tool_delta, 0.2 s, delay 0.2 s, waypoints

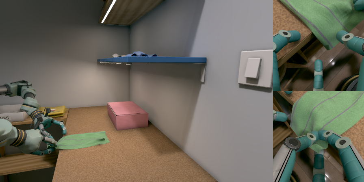R -368 369 697, 38 57 73, 64 41 -65, 0, tips 0 -6 149, 6 2 148, -8 6 150. L -409 387 816, 73 58 -37, -13 -41 -90, 70, tips 0 43 147, 37 -22 147, -37 -22 147. Base. Camera 385, 0 17 99, 100 -1 0

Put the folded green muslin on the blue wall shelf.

R500499500500499501541t500528481i467483471m537477469 L519499523500500501504t500502500i501499500m498499500 B500500500
